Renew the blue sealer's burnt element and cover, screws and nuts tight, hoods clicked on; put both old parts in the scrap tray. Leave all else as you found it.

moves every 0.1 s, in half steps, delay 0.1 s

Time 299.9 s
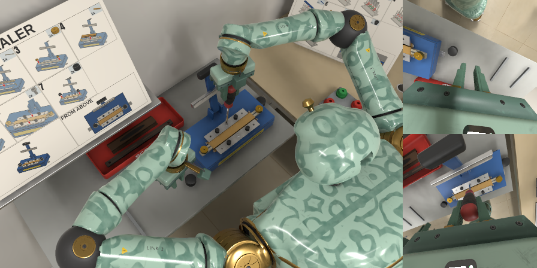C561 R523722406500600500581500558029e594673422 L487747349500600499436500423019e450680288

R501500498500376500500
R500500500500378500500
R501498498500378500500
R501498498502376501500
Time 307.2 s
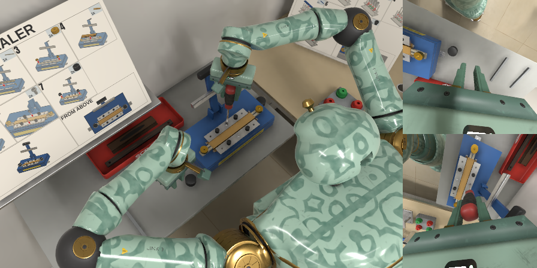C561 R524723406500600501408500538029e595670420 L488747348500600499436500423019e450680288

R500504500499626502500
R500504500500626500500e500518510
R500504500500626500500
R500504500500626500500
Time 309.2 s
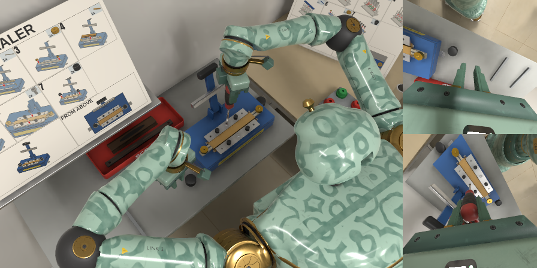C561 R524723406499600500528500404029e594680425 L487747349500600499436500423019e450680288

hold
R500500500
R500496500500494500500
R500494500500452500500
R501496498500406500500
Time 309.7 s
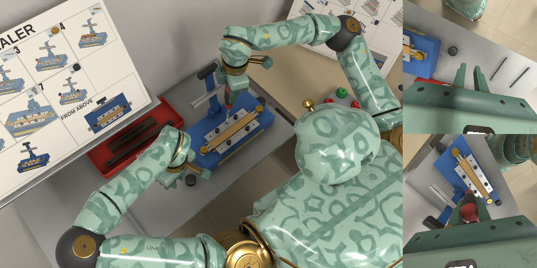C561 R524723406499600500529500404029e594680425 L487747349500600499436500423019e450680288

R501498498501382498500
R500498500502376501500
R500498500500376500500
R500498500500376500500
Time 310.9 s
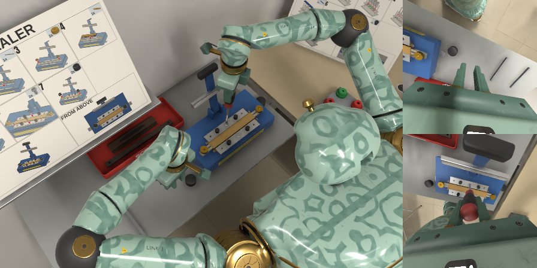C561 R523723406500600501527499596029e594672422 L487747349500600499436500423019e450680288

R501500498500376500500
R501500498500376500500
R501498498500376500500
R501498498499378502500
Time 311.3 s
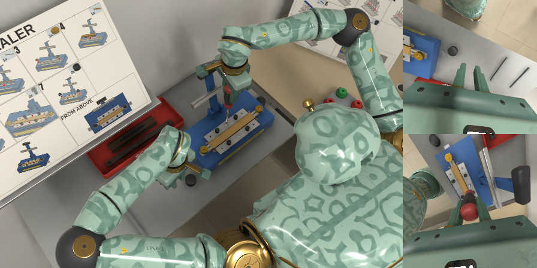C561 R524723406500600501442499581029e595670421 L487747349500600499436500423019e450680288

R501498498500378500500
R503498500500376500500
R501498498500376500500
R501500498500384500500
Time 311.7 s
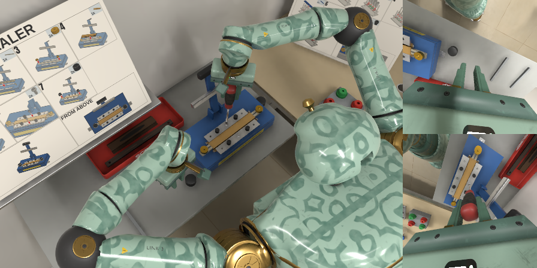C561 R524723406499600501400499505029e595669421 L487747349500600499436500423019e450680288

R500504500500426500500
R501506498500480500500
R501506498500546500500
R500506500500594500500
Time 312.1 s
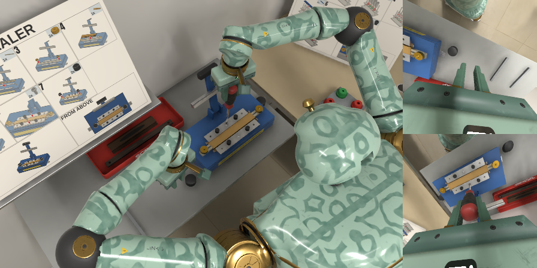C561 R524723406499600501411500454029e595669420 L488747349500600499436500423019e450680288

R500504500500618500500
R500504500500626500500
R500504500500626500500
R500504500500626500500
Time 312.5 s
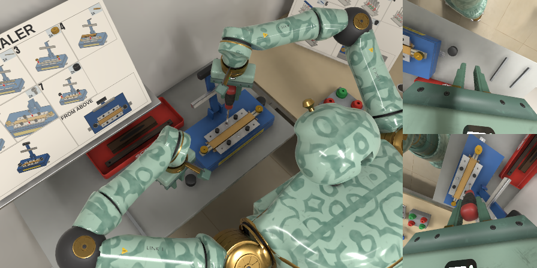C561 R524723406500600501404500528029e595670421 L487747348500600499436500423019e450680288

R500504500500626500500e496516507
R500504500500626500500
R500504500499626502500
R500504500500626503500
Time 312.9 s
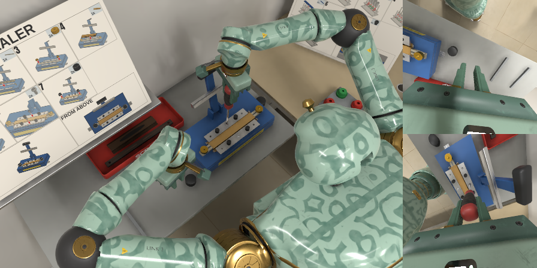C561 R524723406501600501462499592029e594672421 L487747349500600499436500423019e450680288

R500504500502626501500
R499504502500626500500
R499504502500626500500
R502504501500626500500
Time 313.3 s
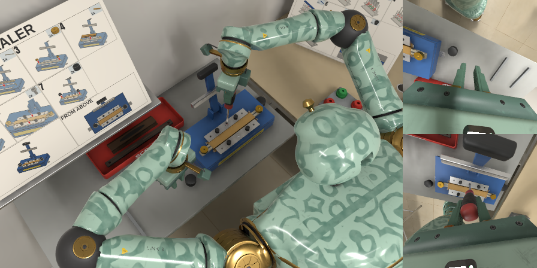C561 R524723406501600500549499587029e594673422 L487747348500600499436500423019e450680288

R502504501502626501500
R502504501502626501500
R502504501500626500500
R502504501500626500500
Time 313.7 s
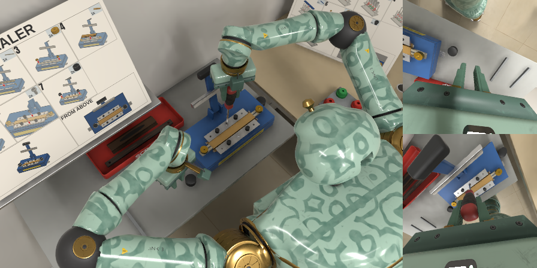C561 R524723406500600500599500516029e594675423 L488747348500600499436500423019e450680288

R500504500500624500500
R500504500500626500500e498522509
R501504498500626500500
R501504498500618500500
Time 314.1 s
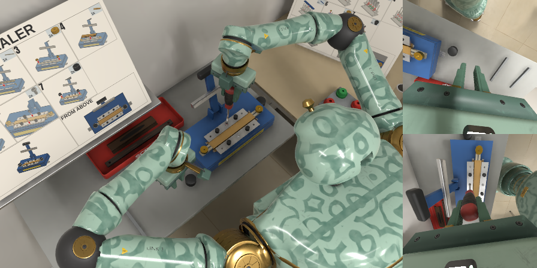C561 R524724406500600500574500433029e594678424 L487747348500600499436500423019e450680288

R500504500500576500500
hold
R500504500500506500500
hold
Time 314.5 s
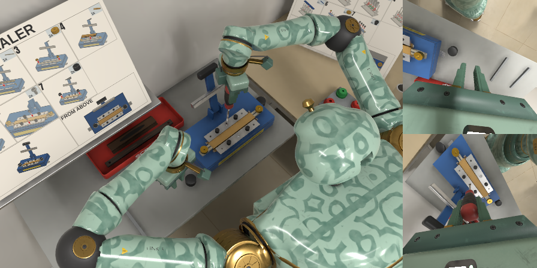C561 R524724406499600500528500404029e593680425 L487747349500600499436500423019e450680288

hold
R502500501
R502496501500492500500
R500494500500450500500
R501494498501406498500
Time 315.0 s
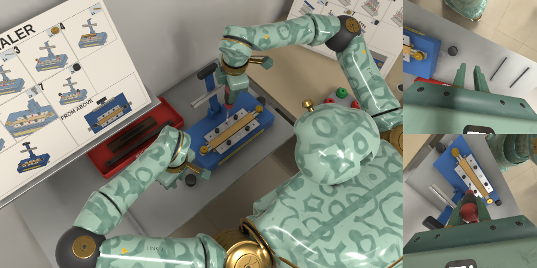C561 R524723406499600500529500404029e594680425 L487747349501600499436500423019e450680288

R501496498503382500500
R500498500502378501500
R500500500500376500500
R500498500500376500500
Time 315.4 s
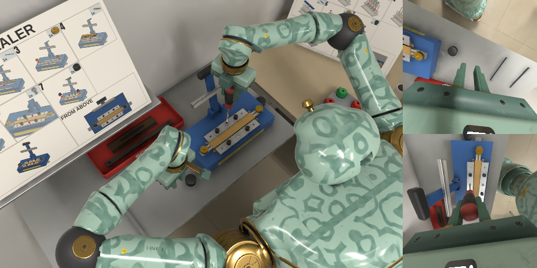C561 R524723406500600500588501452029e594677424 L487747349500600499436500423019e450680288

R498498499500376500500
R498498499500378500500
R501498498500376500500
R501500498500376500500
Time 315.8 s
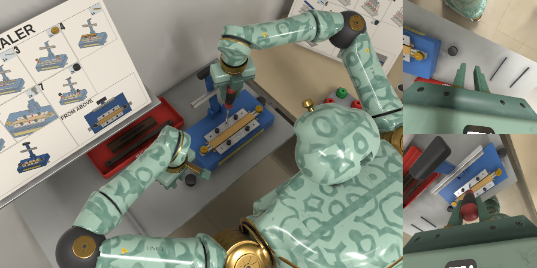C561 R523723406500600500592500538029e594674423 L487747349500600499436500423019e450680288

R501498498502376501500
R500498500500376500500
R500498500500376500500
R501498498500378500500
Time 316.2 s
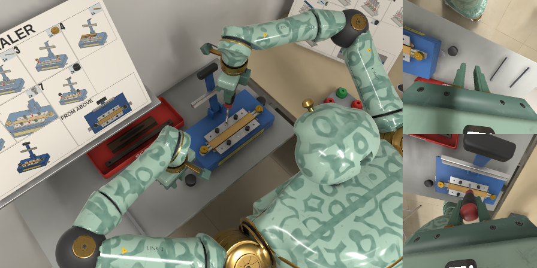C561 R524723406500600501527499596029e594672422 L487747349500600499436500423019e450680288

R501498498500378500500
R501498498500376500500
R501498498500376500500
R501498498500376500500
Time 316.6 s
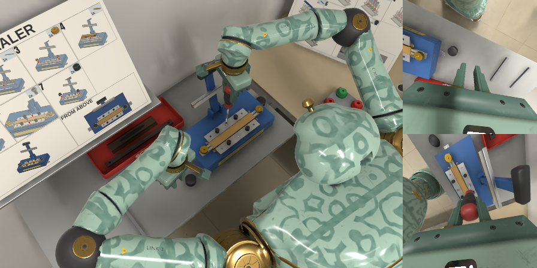C561 R523723406500600501442499581029e595670421 L487747349500600499436500423019e450680288

R501500498500376500500
R501500498498376499500
R503498500500376500500
R502498501500384500500
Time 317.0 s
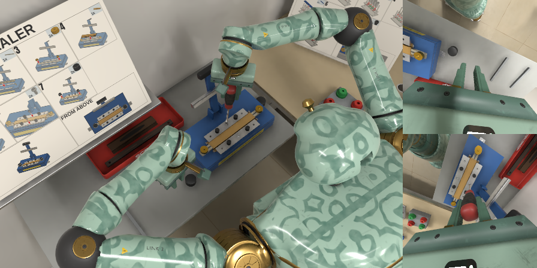C561 R524723406500600501400500505029e595669421 L487747349500600499436500423019e450680288

R501502498500426500500
R501508498500480500500
R501506498500544500500
R498504499500594500500
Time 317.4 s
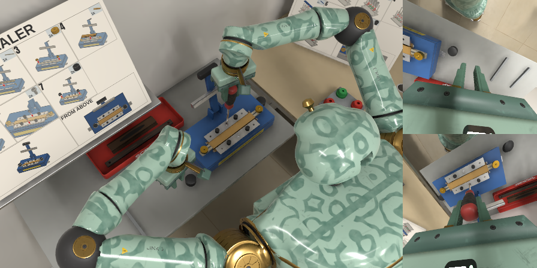C561 R524723406499600501411500454029e596669421 L488747349500600499436500423019e450680288

R498504499500620500500
R500504500500626500500
R500504500499626502500
R500504500499626502500
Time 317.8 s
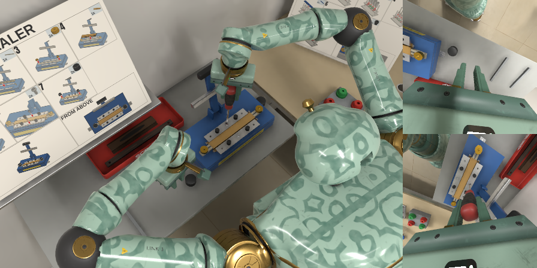C561 R524723406500600501404500527029e595670421 L487747348500600499436500423019e450680288

R500504500500626500500
R500504500500626500500e496516507
R500504500500626500500
R500504500499626502500
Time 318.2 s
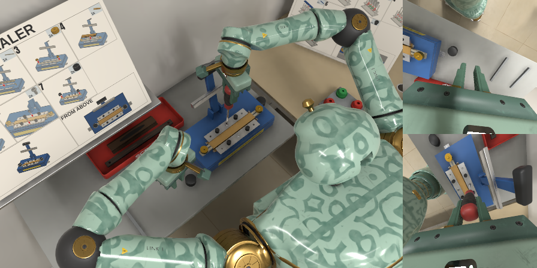C561 R524724406501600501461499592029e594671421 L487747348500600499436500423019e450680288

R500504500500628503500
R500504500502626501500
R499504502500626500500
R500504503500626500500
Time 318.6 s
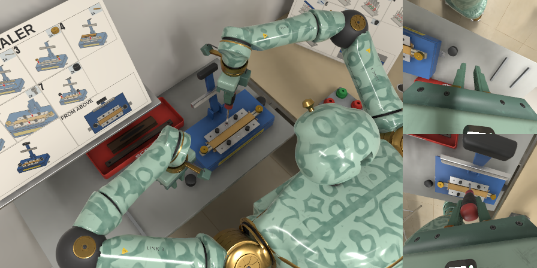C561 R524724406500600501548499588029e594673422 L488747349500600499436500423019e450680288

R502504501500626500500
R502504501502626501500
R502504501500626500500
R502504501500626500500
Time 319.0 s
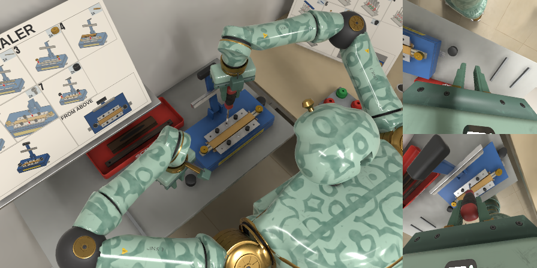C561 R524724406500600500599500517029e594675423 L488747349500600499436500423019e450680288

R500504500500626500500e495524509
R501504498500626500500
R500504500500626500500
R502504501500618500500
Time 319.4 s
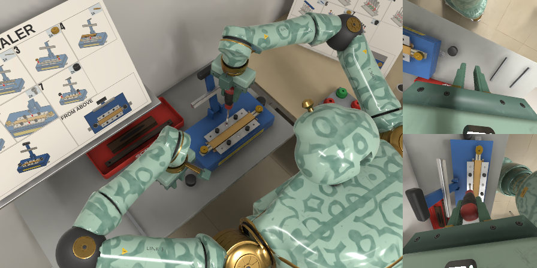C561 R524724406500600500575500434029e594679425 L487747349500600499436500423019e450680288

R500504500500576500500
R501504498500532500500
hold
hold
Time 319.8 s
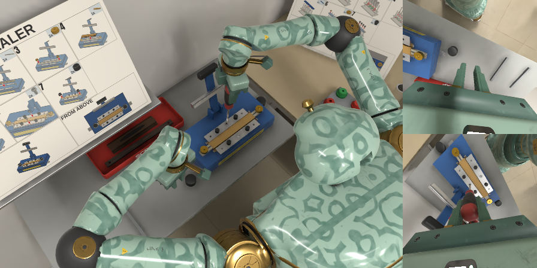C561 R524724406499600500528500404029e593681425 L487747349500600499436500423019e450680288

R500500500
R500496500500492500500
R500494500500450500500
R500494500500406500500
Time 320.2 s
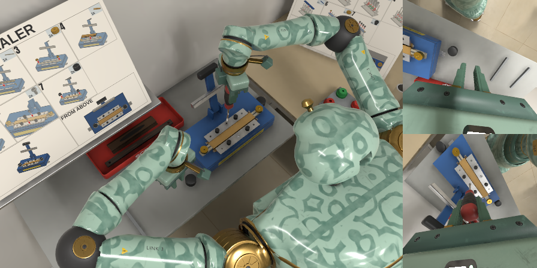C561 R524724406499600500533500406029e593681425 L487747349501600499436500423019e450680288

R500496500502382501500
R500498500502378501500
R501500498500376500500
R501498498501376498500
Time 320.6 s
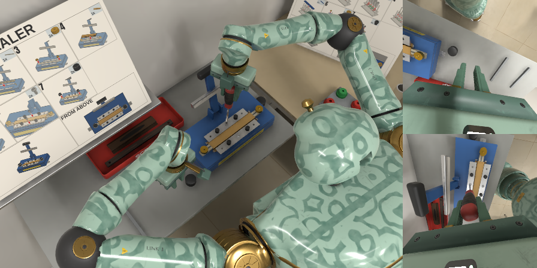C561 R524723407499600500592500462029e594678424 L487747349500600499436500423019e450680288

R500498500500376500500
R500498500500378500500
R500498500502378501500
R500498497500376500500
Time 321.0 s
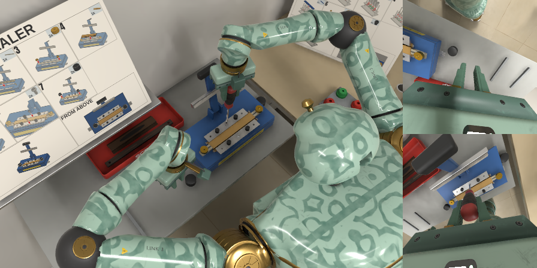C561 R524723407500600500588500548029e594675423 L487747349500600499436500423019e450680288

R501498498500376500500
R501498498500376500500
R501500498500376500500
R501498498500376500500
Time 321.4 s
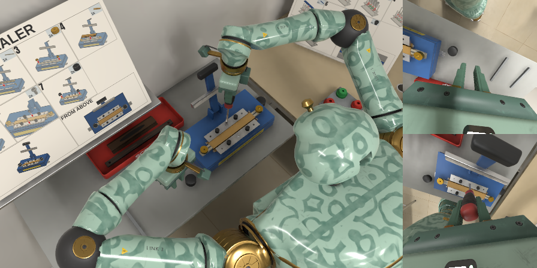C561 R524723406500600501516499599029e594672422 L487747349500600499436500423019e450680288

R501498498500378500500
R501498498500378500500
R501500498500376500500
R501498498500376500500
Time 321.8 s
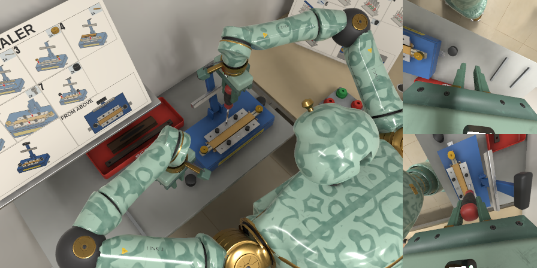C561 R524723406500600501433499575029e595671421 L487747349500600499436500423019e450680288

R500498500500376500500
R503498500500376500500
R503498500500376500500
R501500498500384500500
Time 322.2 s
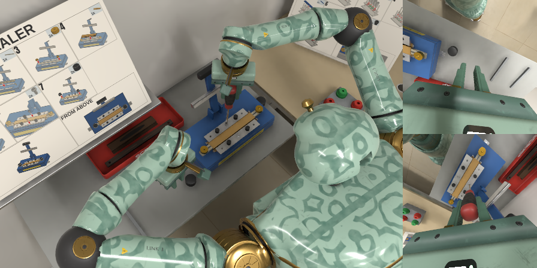C561 R524723406499600501400499494029e595670421 L487747349500600499436500423019e450680288

R500504500500426500500
R501506498500480500500
R500506500500542500500
R498506499500588500500
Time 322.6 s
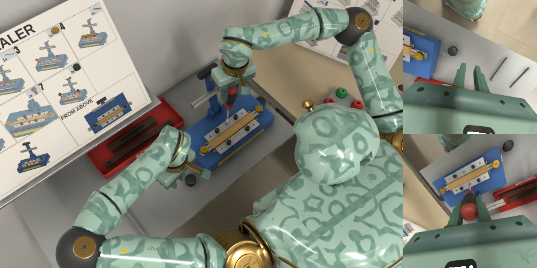C561 R524723406499600501410500457029e596669421 L487747349500600499436500423019e450680288

R498504499500610500500
R498504499500616500500
R500504500499616502500
R500504500499616502500
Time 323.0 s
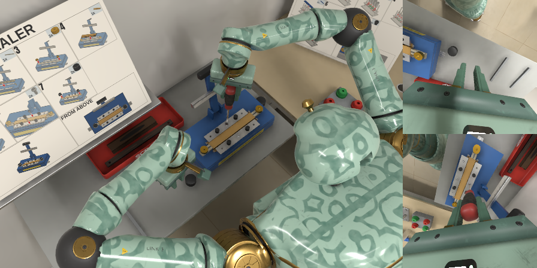C561 R524724406500600501405500532029e595670421 L487747349500600499436500423019e450680288

R500504500499616502500
R500504500500616500500
R500504500500616500500
R500504500502616501500
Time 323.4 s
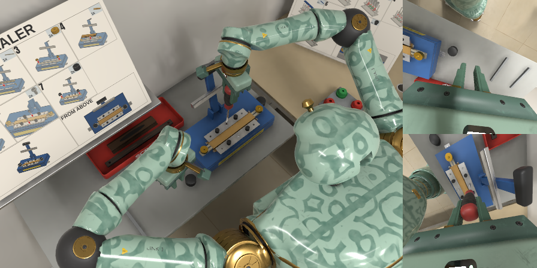C561 R524724406500600501459500591029e595671421 L487747349500600499436500423019e450680288

R500504500502618501500e498516509
R499504502500618500500
R500504503499616502500
R502504501502616501500
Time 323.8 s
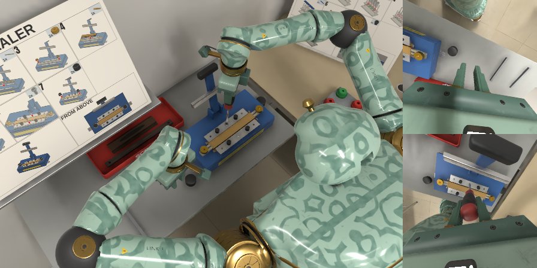C561 R523724406501600500540499592029e594673422 L487747348500600499436500423019e450680288

R500504500502616501500
R500504500500608500500
R500504503500570500500
R502504501500530500500
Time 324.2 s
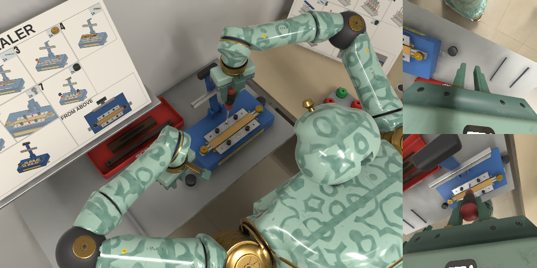C561 R524724406500600500592500538029e594675423 L487747348500600499436500423019e450680288

R500504500
R500504500
R500504500500508500500
R502504501500540500500
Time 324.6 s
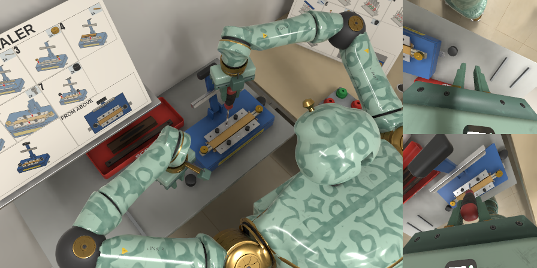C561 R524724406500600500595500532029e594675423 L487747348500600499436500423019e450680288

R503504500502576501500
R503504500500594500500
R502504501500592500500
R500504500500562500500
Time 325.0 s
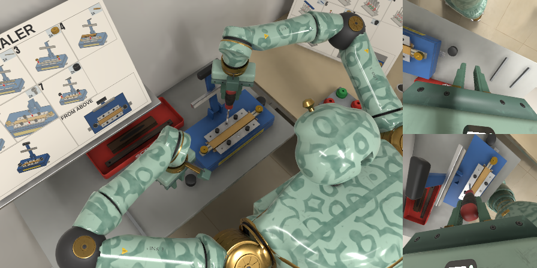C561 R524724406499600500598501483029e594676424 L487747348500600499436500423019e450680288

hold
hold
R502504501500506500500
hold
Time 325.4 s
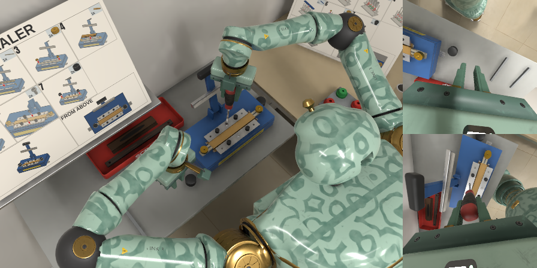C561 R524724406499600500594501466029e594677424 L487747349500600499436500423019e450680288

R500494500500500500500
R500484500501494498500
R501474498501484498500
R503472497502470501500
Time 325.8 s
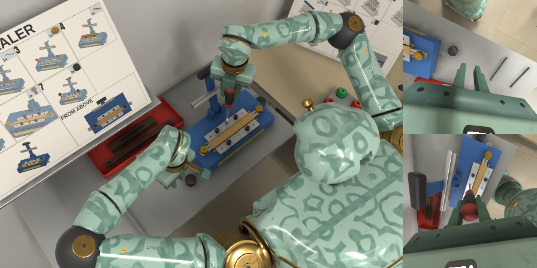C561 R524722407500600500595500469029e594676424 L487747349501600499436500423019e450680288

R504476495500450500500
R504482495500430500500
R506488492500420500500
R509494489500416500500
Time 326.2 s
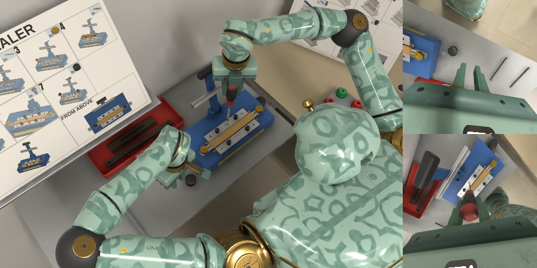C561 R524718406500600500600500510029e595672422 L487747349501600499436500423019e450680288

R510498488500416500500
R509502489502416501500
R510504488500416500500
R510504488500416500500
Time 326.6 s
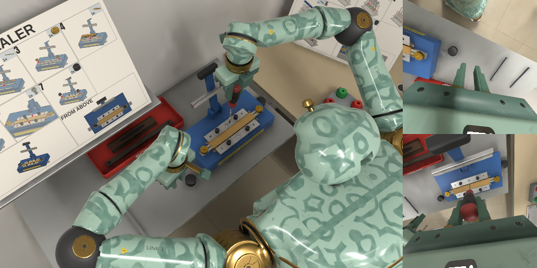C561 R526718403500600501576500565029e596671422 L487747349501600499436500423019e450680288

R510502488500416500500
R512500489500416500500
R512500489500416500500
R509500489500418500500
